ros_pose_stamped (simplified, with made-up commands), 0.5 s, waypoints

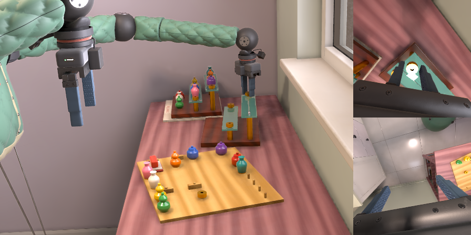R 524 -525 1180, 0 0 -100, 0 100 0, 110. L 916 541 889, 0 0 -100, 51 -86 0, 37. Base. Camera 755 -1461 1463, -6 95 -31, 100 4 -7
right_pose: {position: {x: 0.5237, y: -0.5252, z: 1.1799}, orientation: {x: 0.000, y: -1.000, z: -0.001, w: 0.001}}
right_gripper: {position: 0.1100}
left_pose: {position: {x: 0.9156, y: 0.5405, z: 0.8891}, orientation: {x: -0.965, y: -0.263, z: 0.001, w: 0.001}}
left_gripper: {position: 0.0366}
base: {forward: 0.0000, left: 0.0000, turn_left: 0.000}

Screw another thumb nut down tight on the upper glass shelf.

right_pose: {position: {x: 0.5237, y: -0.5251, z: 1.1798}, orientation: {x: 0.000, y: -1.000, z: -0.001, w: 0.001}}
left_pose: {position: {x: 0.9159, y: 0.5408, z: 0.8890}, orientation: {x: -0.701, y: -0.713, z: 0.002, w: 0.001}}
base: {forward: -0.0001, left: 0.0000, turn_left: 0.001}
